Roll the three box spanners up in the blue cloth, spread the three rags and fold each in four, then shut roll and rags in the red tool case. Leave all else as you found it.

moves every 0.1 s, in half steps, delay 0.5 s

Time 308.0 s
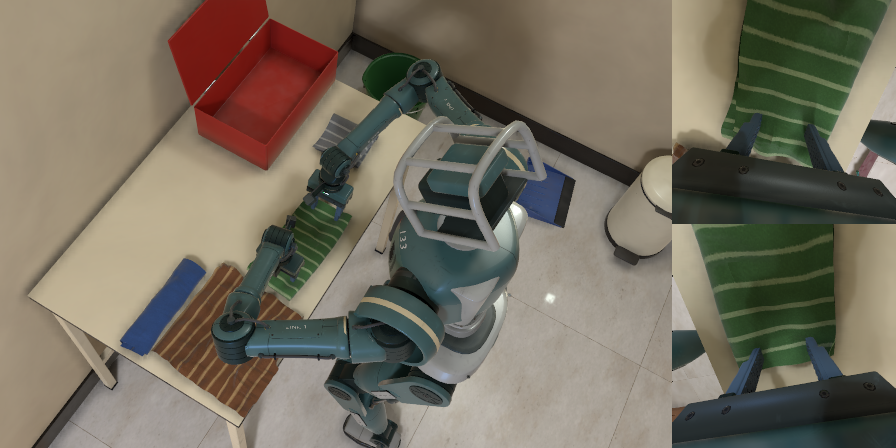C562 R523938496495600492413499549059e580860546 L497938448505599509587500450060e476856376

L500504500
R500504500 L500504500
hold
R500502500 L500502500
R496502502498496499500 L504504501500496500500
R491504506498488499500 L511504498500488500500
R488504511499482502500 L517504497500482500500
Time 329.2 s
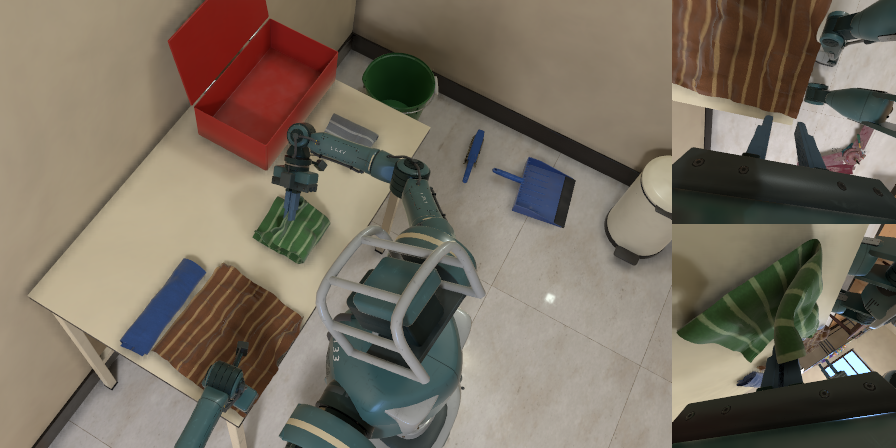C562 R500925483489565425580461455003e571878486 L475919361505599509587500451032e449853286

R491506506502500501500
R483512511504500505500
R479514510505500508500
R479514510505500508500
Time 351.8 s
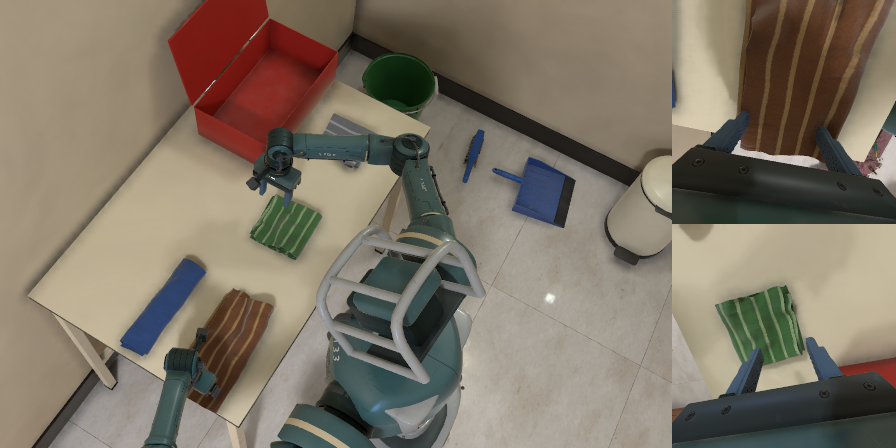C562 R491916493495599491413500549060e568862492 L451939375505599509587500451092e446860300

L493504486
L493504486
L494504487
L493504488
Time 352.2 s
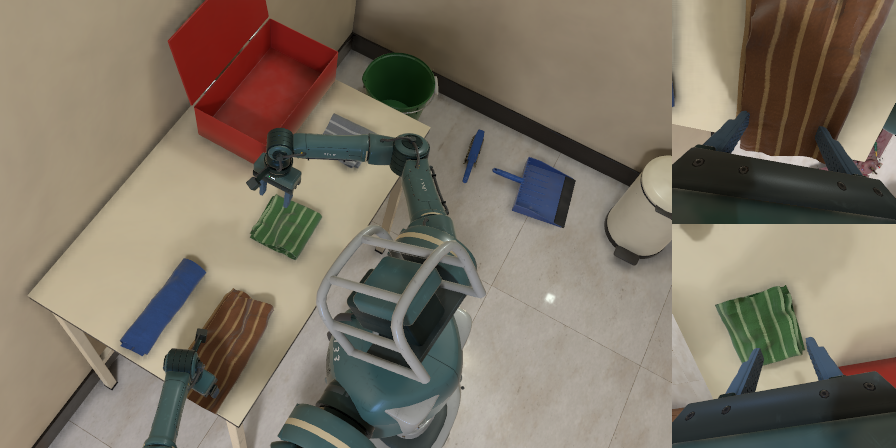C562 R491916493495599491413500549060e568862492 L450939375505599509587500451092e446860299

L495504492
hold
hold
L499488497500500500497
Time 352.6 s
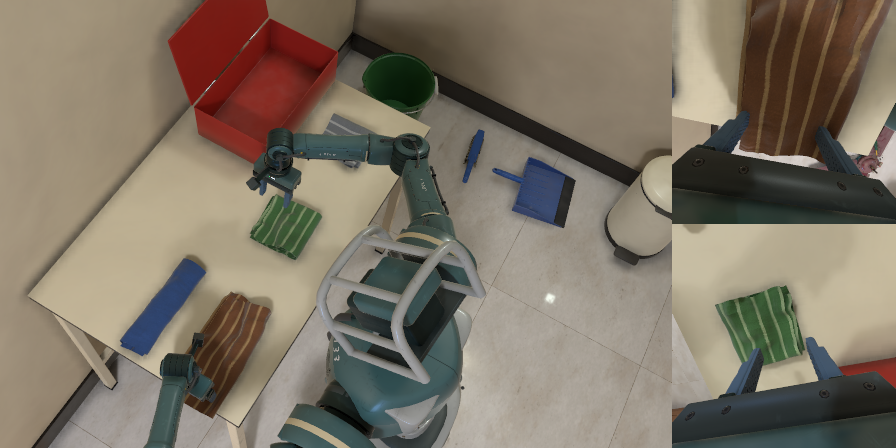C562 R491916493495599491413500549060e568862492 L449939372505599509587500451092e447859297

L499474494
L494470494500500500497
L495472492501496496496
L495476490504488486500
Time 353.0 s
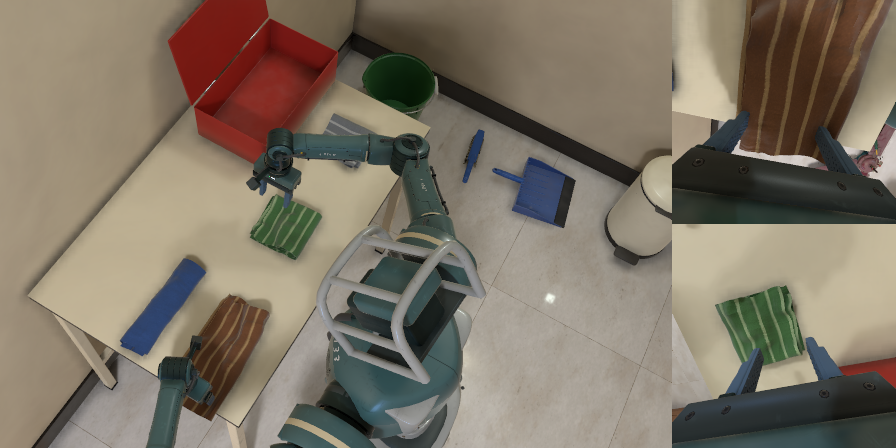C562 R491916493495599491413500549060e568862492 L448939371505599509587500451092e447859295

L494480487504480479497
L492484483505478474500
L492486483506478473496
L492486483506478476500
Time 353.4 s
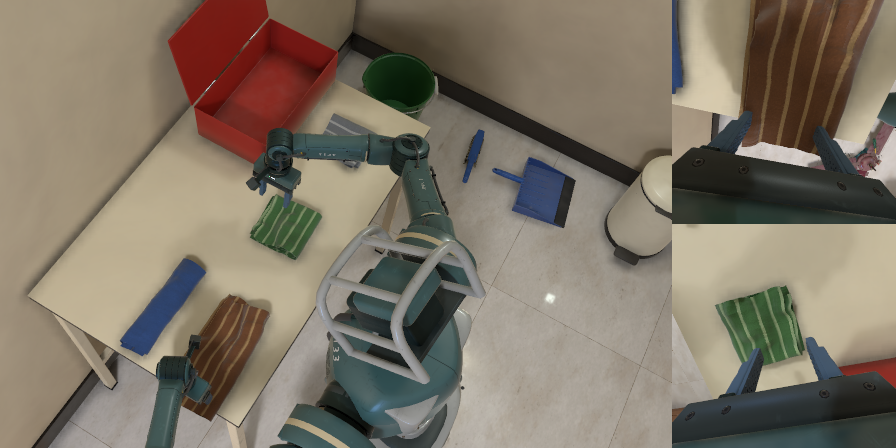C562 R491916493495599491413500549060e568862492 L448935370506599509587500451086e447857294

L492488483505478474497
L492486483505478474500
L490486482505476474497
L489486483506476476500
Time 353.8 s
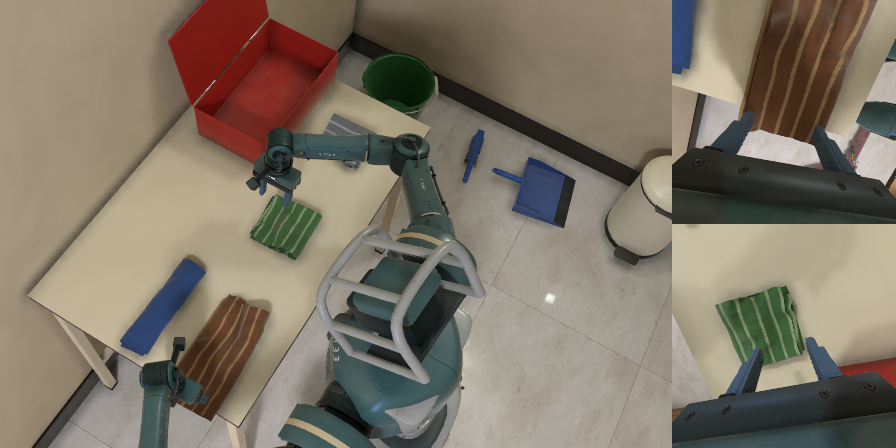C562 R491916493495599491413500549060e568862492 L446930367518597514592488463082e449856289

L492488483506478476497
L494492484505478474500
L493496486505478474497
L494500487505478474500
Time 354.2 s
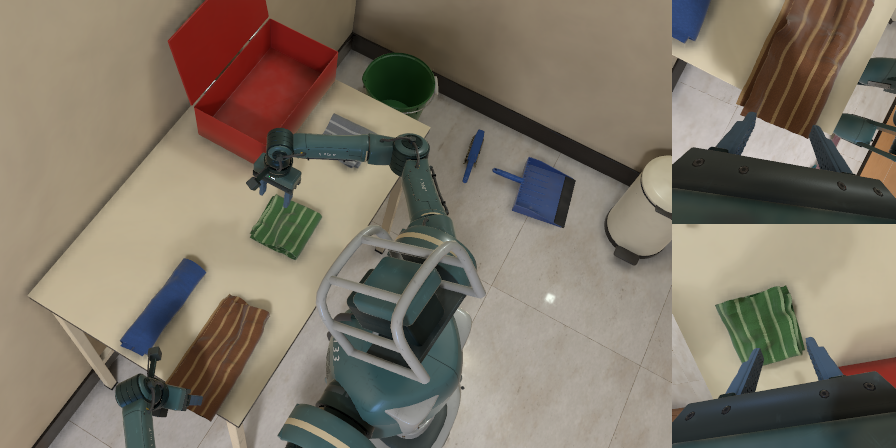C562 R491916493495599491413500549060e568862492 L445927363534591522593471478075e451856284

L494504487505478474497
L496508488505478474500
L496508488505478474500
L494506487506476476500
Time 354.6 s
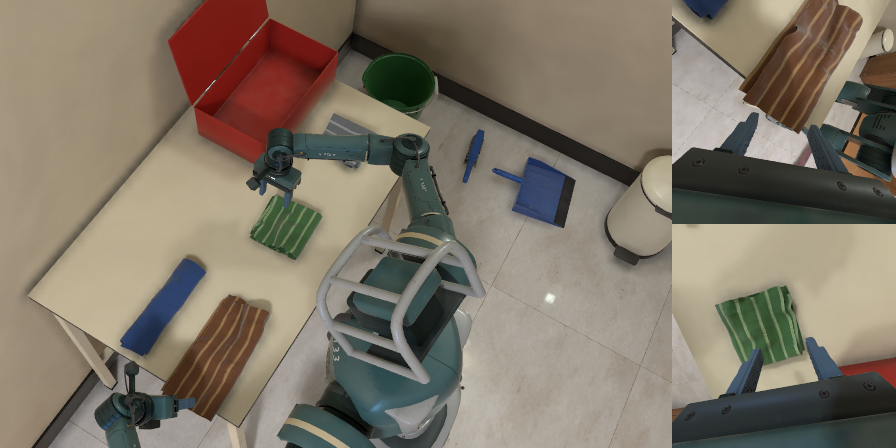C562 R491916493495599491413500549060e568862492 L443925359546583533588454493069e453857280

L494506487506476476495
L493508488505478474500
L493508488505478474497
L495510490505478474500
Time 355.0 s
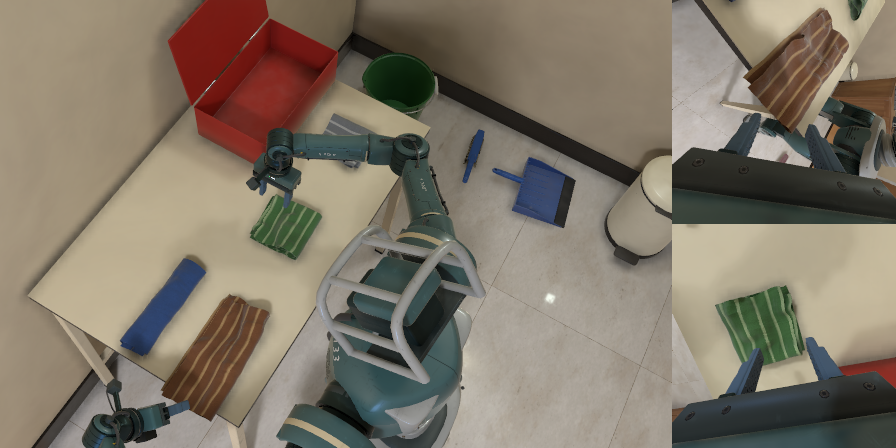C562 R491916493495599491413500549060e568862492 L442925357554571545578437505063e455859278

L497512491505478474500
L498516496506478476500
L498520499506476476497
L500526500505476474500e504518505
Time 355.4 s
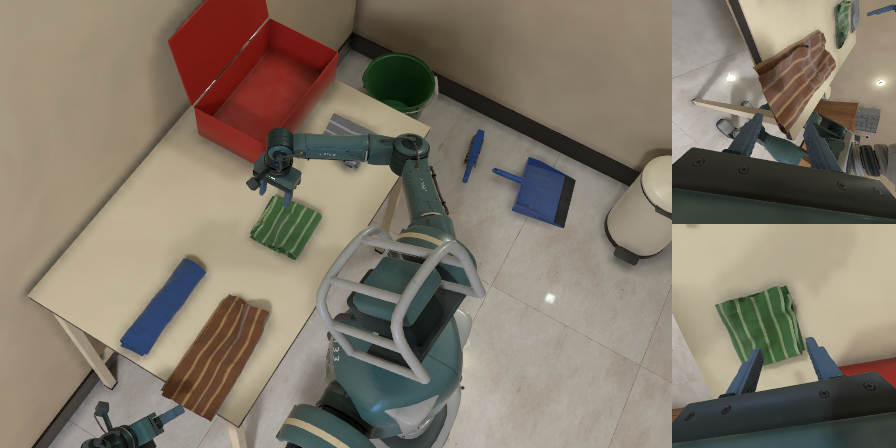C562 R491916493495599491413500549060e568862492 L440927354558558557562423515058e457862276

L502530501505478474500
L502530504506478476500
L505528503505480477500
L502518501502486487500
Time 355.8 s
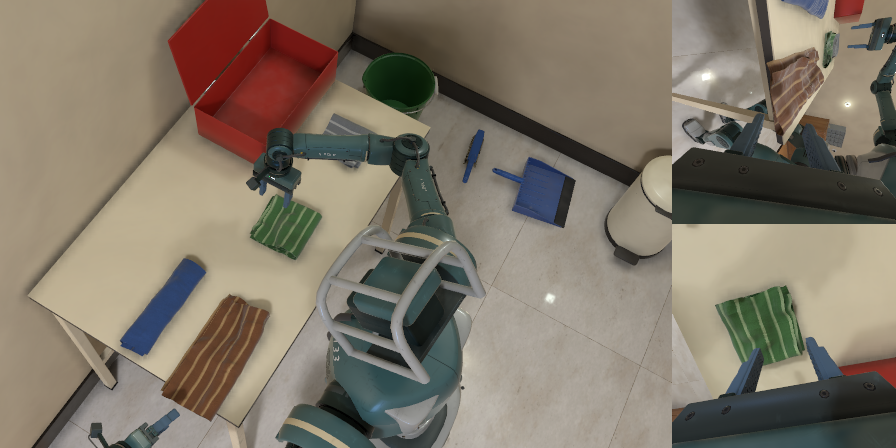C562 R491916493495599491413500549060e568862492 L439929352557544570543412521055e459866275

hold
L500500500500500500500
hold
hold
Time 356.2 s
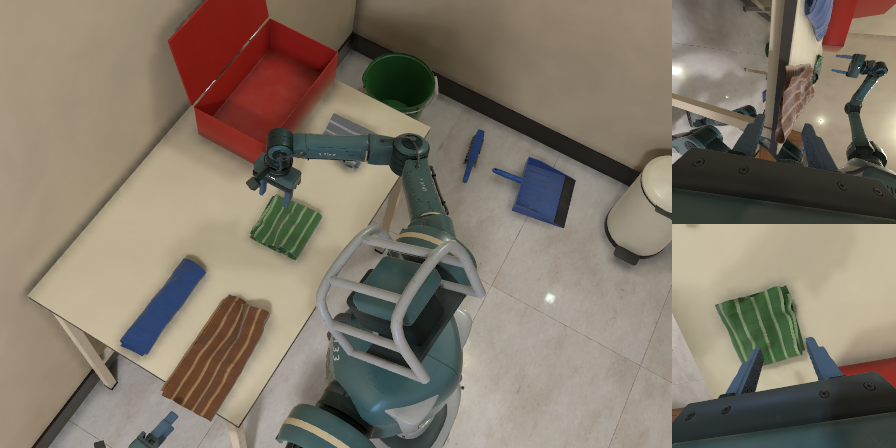C562 R491916493495599491413500549060e568862492 L440935352551530581520405522052e460871277

L510502518501500498497
L519506534502500497496
L519508536
L517506533
L516504530502500501500
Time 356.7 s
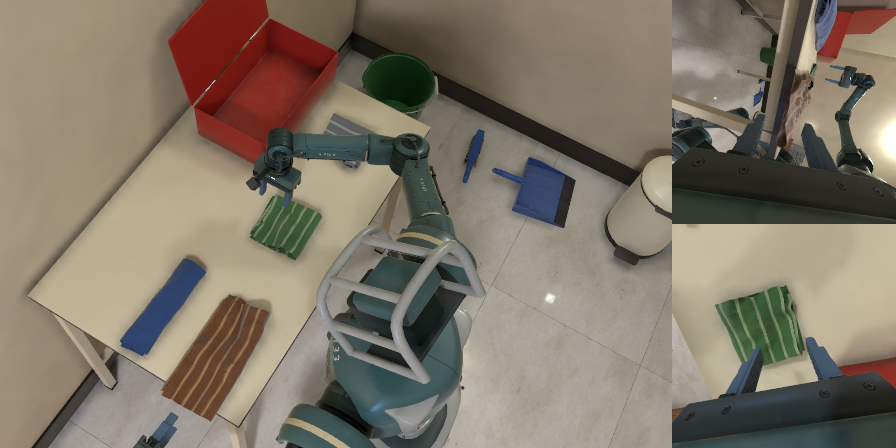C562 R491916493495599491413500549060e568862492 L440938352548526584513404523052e461873277

L514504526
L512502525
L514502523
L508502513
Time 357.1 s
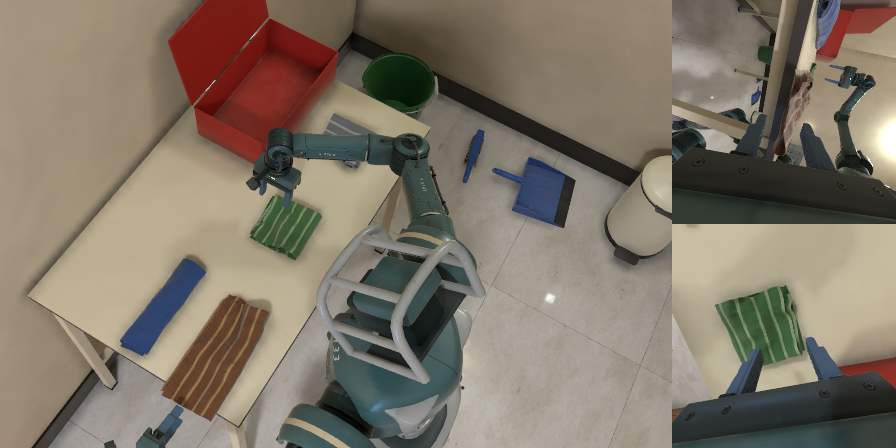C562 R491916493495599491413500549060e568862492 L443939358548525584512403522048e461875279

hold
hold
hold
hold
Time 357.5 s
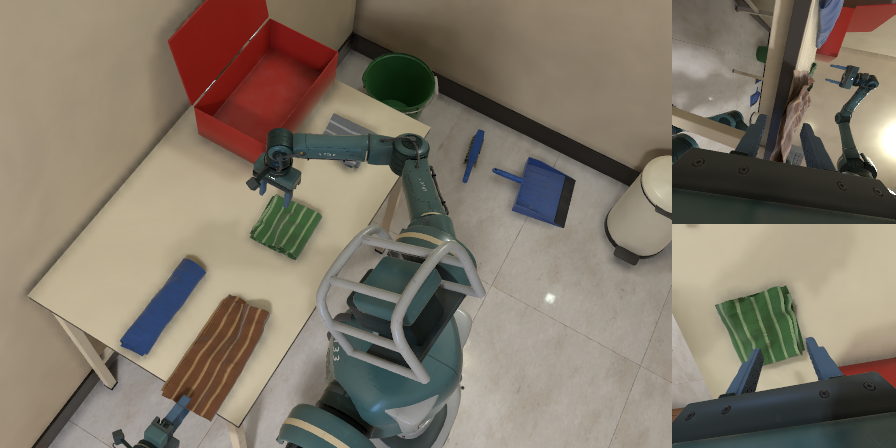C562 R491916493495599491413500549060e568862492 L446939364548524584512403521048e461876280

L500500500500500500460
L500500500500500500460
L500500500500500500460
L500500500500500500462
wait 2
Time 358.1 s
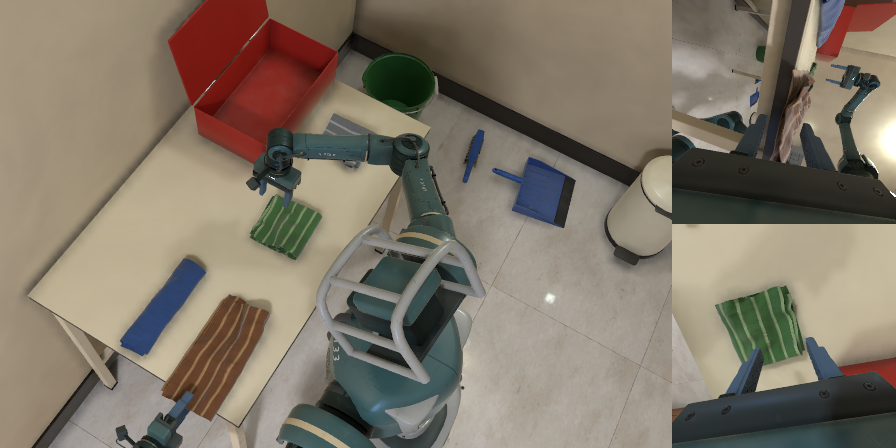C562 R491916493495599491413500549060e568862492 L447940366548524584512403521048e461877280

hold
L500500500
hold
hold
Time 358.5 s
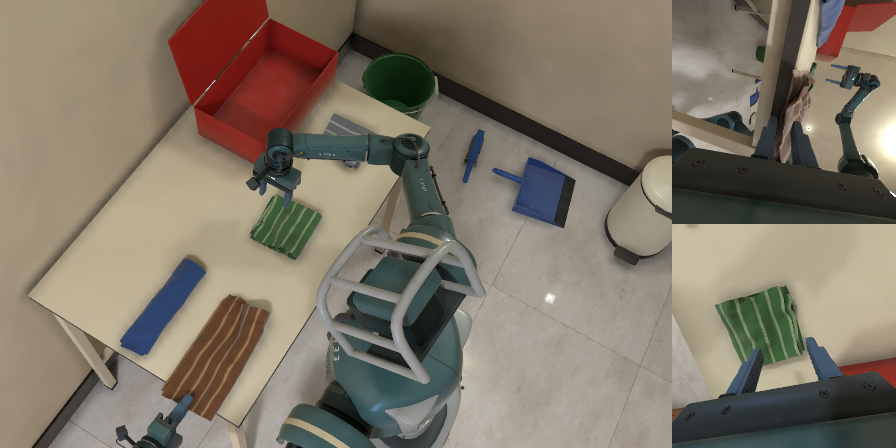C562 R491916493495599491413500549060e568862492 L447940366548524584512403521016e461877280

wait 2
L498484499490500505500
L498466496479500510500
L497458498478500512500
L499458502478500512500
L501460506477500514500
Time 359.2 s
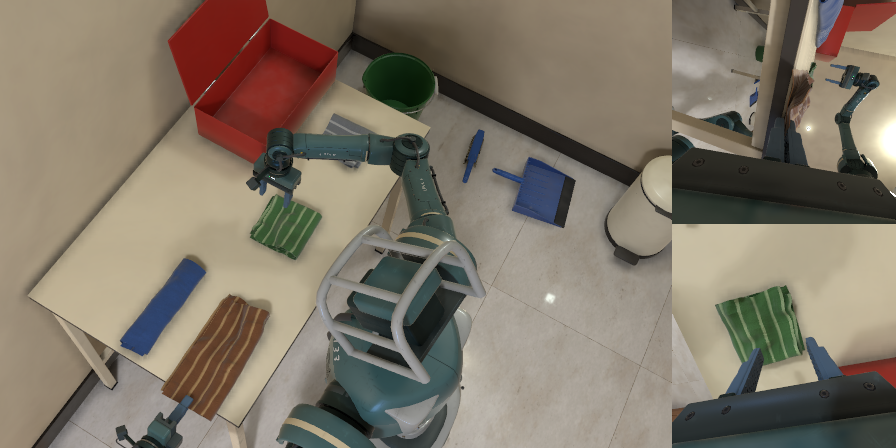C562 R491916493495599491413500549060e568862492 L447939366548524584512403521003e461877280

L503462507477500514500
L505464510478500512500
L507468512476500511500
L507470514475500512500
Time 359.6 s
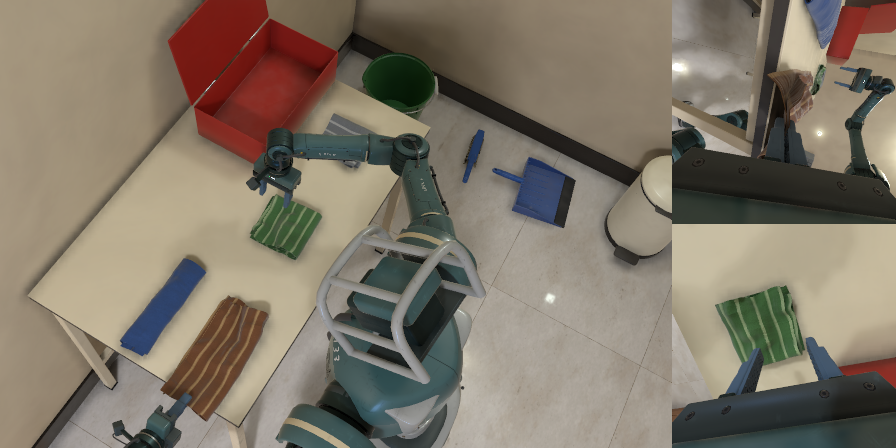C562 R491916493495599491413500549060e568862492 L447933366546539580519408534003e460869275

L508472517477500514500
L508474520477500514500
L510476521475500512500e480466520
L512478522475500512500e477468528
